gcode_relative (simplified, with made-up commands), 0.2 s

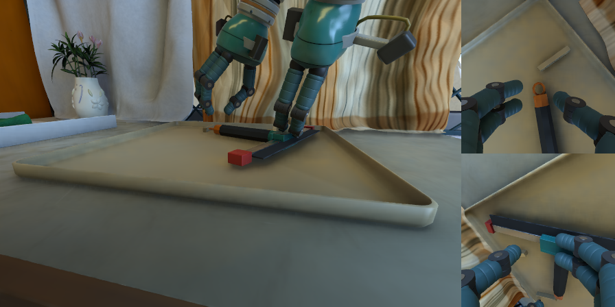R 488 -105 49, 52 1 -85, -70 57 -43, 36, tips 0 -27 146, 12 26 146, -12 26 147. L 565 21 61, 27 39 -88, 62 -77 -15, 32, tips 0 25 145, 12 -24 147, -12 -25 147. Base. Head 0 16. Camera 176 0 80, 96 0 -28, 0 -100 0

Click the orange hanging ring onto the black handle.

T1 G91 G1 X0.0 Y0.0 Z0.0 A0.0 B0.0 C0.0 S49.4
T2 G91 G1 X-8.4 Y9.4 Z12.2 A-0.1 B0.7 C-3.1 S44.0
T2 M100 (thumb) 0.0 1.8 0.1
T2 M100 (index) 0.0 -1.5 0.0
T2 M100 (middle) 0.0 -2.2 0.0
